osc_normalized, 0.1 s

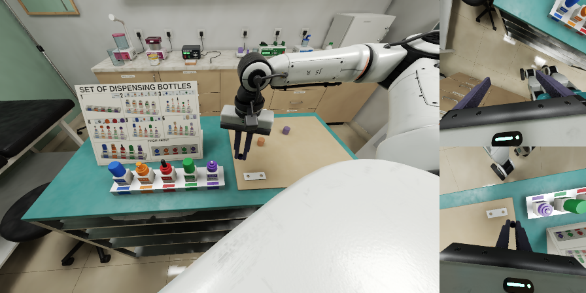R 351 -290 113, 0 0 -100, 77 64 0, 15. L 330 310 250, 0 0 -100, 0 -100 0, 128. Base. Head -36 46. Camera 135 -47 482, 56 -41 -72, -59 -81 0

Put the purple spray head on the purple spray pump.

[0.019, 0.064, 0.034, -0.005, -0.004, -0.115, 0.85, 0.000, 0.000, 0.000, 0.000, 0.000, 0.000, -1.00, 0.000, 0.000, 0.000, 0.000, 0.000]
